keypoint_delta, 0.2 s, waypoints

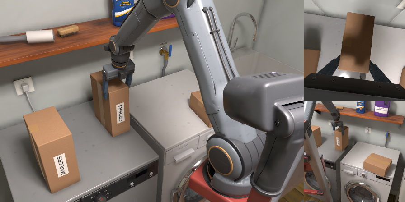R -144 688 1034, -15 96 23, 83 0 56, 99. Camera 1774, 1 58 82, 100 -3 0

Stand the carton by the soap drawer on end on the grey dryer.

R502507500503500504493501498
